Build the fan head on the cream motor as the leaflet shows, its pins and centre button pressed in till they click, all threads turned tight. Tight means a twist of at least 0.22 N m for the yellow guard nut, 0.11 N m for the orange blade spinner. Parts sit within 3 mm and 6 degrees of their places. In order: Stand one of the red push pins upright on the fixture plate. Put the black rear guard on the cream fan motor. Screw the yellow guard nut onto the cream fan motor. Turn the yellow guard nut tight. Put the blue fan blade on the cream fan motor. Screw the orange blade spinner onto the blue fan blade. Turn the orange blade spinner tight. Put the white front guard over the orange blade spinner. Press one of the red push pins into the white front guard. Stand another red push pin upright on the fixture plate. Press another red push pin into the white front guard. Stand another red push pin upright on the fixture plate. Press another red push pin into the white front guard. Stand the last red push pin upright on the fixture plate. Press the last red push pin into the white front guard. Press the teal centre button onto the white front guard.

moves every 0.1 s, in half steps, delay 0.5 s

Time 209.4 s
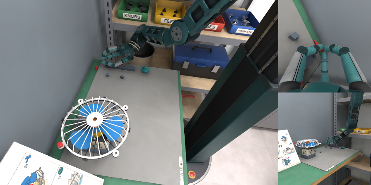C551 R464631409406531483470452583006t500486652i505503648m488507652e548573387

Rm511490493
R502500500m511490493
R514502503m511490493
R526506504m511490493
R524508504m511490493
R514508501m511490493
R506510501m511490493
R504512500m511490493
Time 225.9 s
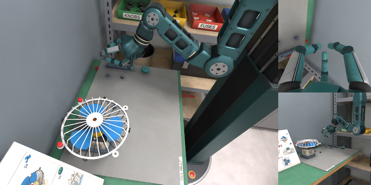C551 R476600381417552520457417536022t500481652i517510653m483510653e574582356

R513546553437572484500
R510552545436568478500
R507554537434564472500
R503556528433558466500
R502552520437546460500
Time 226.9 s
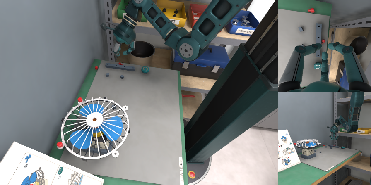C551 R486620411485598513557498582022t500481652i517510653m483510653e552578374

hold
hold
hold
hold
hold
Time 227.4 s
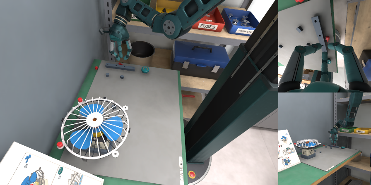C551 R487628413510596476575509566022t500481652i517510653m483510653e539569390

R500500500t500504500i496498500m504497500
Ri495497500m505497500
Rt500505500m505497500
Rt500505500i495497499m505497499
Rt500501499m503498498
Rt500507496i489494494m511494494
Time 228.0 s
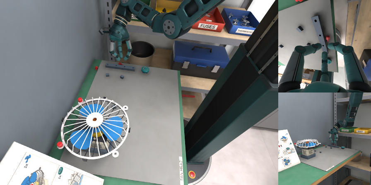C551 R487628413511596476575508566022t500481652i517510653m483510653e539569390

Rt500501500i499500500m501499500
Rt500507498i493496496m508496496
Rt500513493i484491489m516491489
Rt500498502i502501502m497501502
R498506500t500499501i500500501m500500501
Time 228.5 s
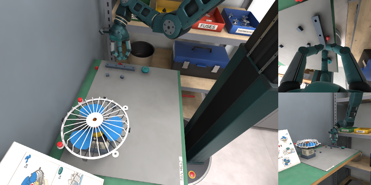C551 R487628413511596476575508566007t500488652i510506652m490506652e539569390

R492522497t500497502i503502502m497502502
R488532495
R490528495
R496520500
R500514502
R502510504
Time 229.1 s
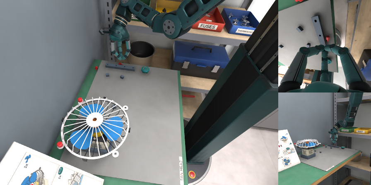C551 R487629412511596476575508566002t500490652i508504652m492504652e539569390

R503506508
R505504510502500500500
R505504510506500499500
R503504508510500497500
R501506506514500495500i503502502
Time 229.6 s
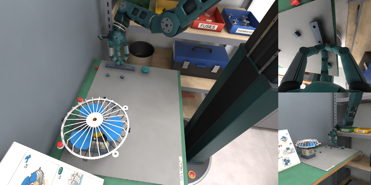C551 R485635412511596476575508566005t500489653i509505652m491505652e537568391

R502508504519502494500
R502508500519508492500i505503504
R502508500517516491500i507504504
R504510500510528495500i508505505
R502510498502536498500i509505505
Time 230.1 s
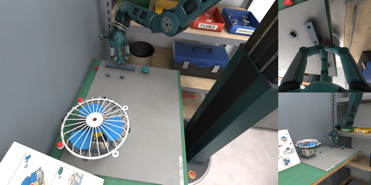C551 R486636414511597479575506566003t500489653i507504651m491505652e537568391

R502508498500538498500i510506506
R502508498500540498500i511506507
R502508496500540500500i512507507
R502510496498538500500i513507507
R502512496498538498500
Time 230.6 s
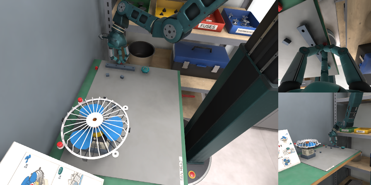C551 R486637416515598492580492559002t500489653i505503650m490506653e540571386

R503512494498540498500i511506505
R501510494498540500500i505503502
R498500498500538500500i496498498
R500498498500536500500i492496496
R500498498500530500500
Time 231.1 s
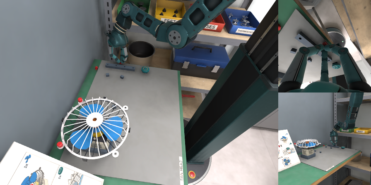C551 R486636416511599488597492524005t500489653i508505652m490506653e544574382

R498500500502522500500i494496497
R498500500502514500500t500501500i495497498
R500498500500506500500t500502499i496497498
R500496500
R500496500i496498498
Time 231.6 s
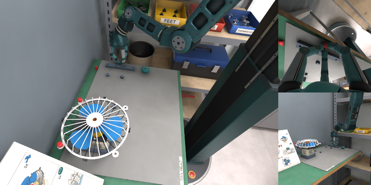C551 R486638415507598483599491488010t500488653i515508655m490506653e548576378

R500496500
hold
R500498500
hold
hold
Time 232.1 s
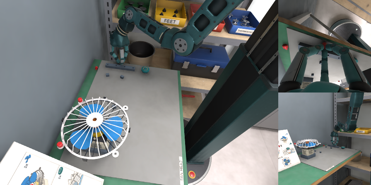C551 R486637415505598483597491476006t500488653i510506653m490506653e549577376

R500484500502490500500t500500499i499499499m499500500
R500470500506474501500t500494499i504503499m494503500
R500470502510456503500t500487500i511506500m490506500
R502478504512440503500t500489501i511506501
R503488506512432505500
R505496509508430505500
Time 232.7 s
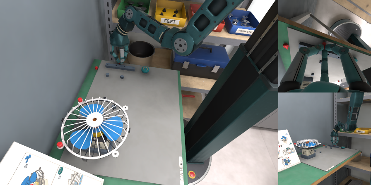C551 R486636415505598483597491477005t500489653i509505652m490506653e549577376

R505500507505434507500
R503498506503440510500
R504500504501454510500
R502500502499472508500
R500500500500486504500
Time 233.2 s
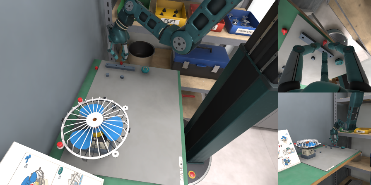C551 R486630416507600495598494520028t500477652i519511652m481511653e548576378

hold
hold
hold
hold
hold
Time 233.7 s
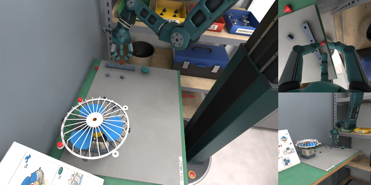C551 R487630418500600500578500563029t500477653i520511652m480511653e547575381

hold
R498518502500502500500
R495536506
R498536504
R498526502
R500522500
R500518500
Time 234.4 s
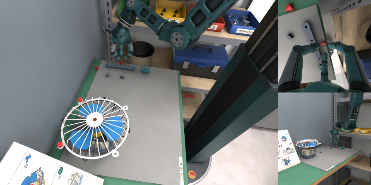C551 R487630418500600500577500564029t500477653i520511652m480511653e547575382

R500512500
R500504500
hold
hold
Rt500506500i495497500m505497500
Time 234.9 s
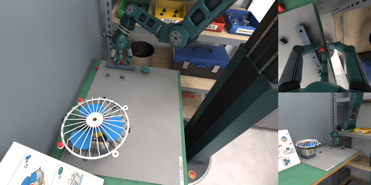C551 R486639418500600500577500564029t500477653i520511652m480511653e546574382

Rt500511500i491495500m509495500
Rt500504498i495497498m505497498
Rt500508496i490494495m510494495
Rt500510495i488493493m513493493
Ri490494495m511494495
Rt500508497i495497498
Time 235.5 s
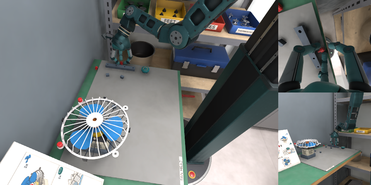C551 R486639418500600500577500563023t500480653i517510653m482510653e546574383

Ri498499500
Rt500506498i499500500m509494496
Rt500505498i501500500m507495497
hold
R500490500502498502500m507495496
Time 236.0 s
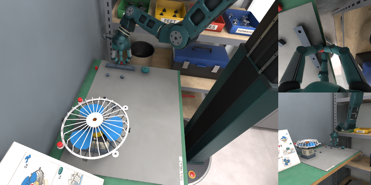C551 R486640418500600500577500563007t500486651i505503648m487507651e546574383

R500472498506494505500i499499499m507495496
R500462496515482515500
R501468494527464531500
R501476490537452539500t500507497i498499499m508494495
R495480486538444542500i497498498m510493494
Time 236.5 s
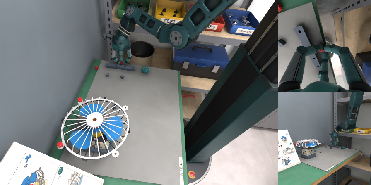C551 R486640418500600500577500563008t500485652i506504649m487507652e546574383

R489486483538440542500t500508496i496498498m510493494
R485492483536440541500m510493494
R484496480532440541500m510493494
R482500480530440543500m510493494
R482504480530440545500m510493494
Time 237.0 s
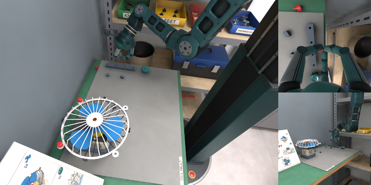C551 R486632418478596516560501580007t500485652i506503648m487507652e554578374

R482504480528442549500m510493494
R483504484524446550500m510493494
R489504491518454550500m510493494
R492506495511466539500m510492494
R496514498506482521500t500506497i499499499m508493495
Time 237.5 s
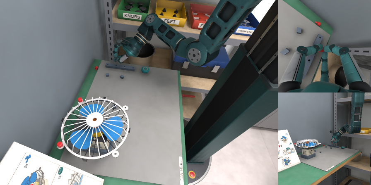C551 R480629412429568516506482598006t500486652i505503648m488507652e562581367

R500516500t500505498i501500500m506494496
Ri501500500m506494496
Rt500505498i500499500m506494496
R500500498500500500500i499499500m506494497
Ri499498500m506494497
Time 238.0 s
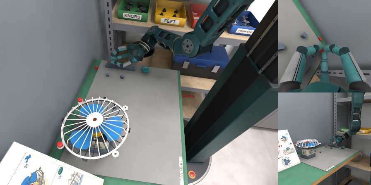C551 R476630408406532491478462590007t500486652i505503648m488507652e558579376

Ri499498499m506494496
Ri499498499m507494496
Ri499498499m507494496
Ri499498499m506494496
Ri499498499m506494496
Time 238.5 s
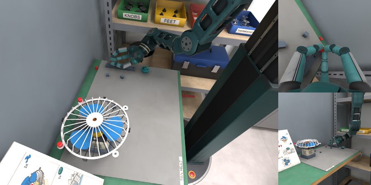C551 R476631408405531490478461589008t500485652i506503648m487507652e557578379

Ri499498499m506493496
R506502503i499498499m506493496
R518506506i499498499m506493496
R522508504i499498499m506493496
R516510501i499498499m506493496
R508510501i499498499m506493496
R504510500i499498499m506493496
